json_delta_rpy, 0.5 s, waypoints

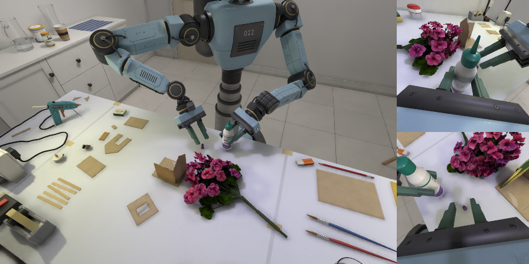R 355 -313 52, 63 22 -74, 33 -94 0, 34. L 397 -228 64, 16 -88 -44, -98 -18 1, 37. Camera 857 -498 616, -67 23 -70, 35 93 -3

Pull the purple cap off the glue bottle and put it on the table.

{"right": {"position": {"x": -13.8, "y": -5.7, "z": 37.5}, "rotation": {"roll": 0.2, "pitch": 0.4, "yaw": 0.5}}, "left": {"position": {"x": -0.4, "y": 0.2, "z": -8.1}, "rotation": {"roll": -0.3, "pitch": 0.3, "yaw": 0.0}, "grip": 0.29}}
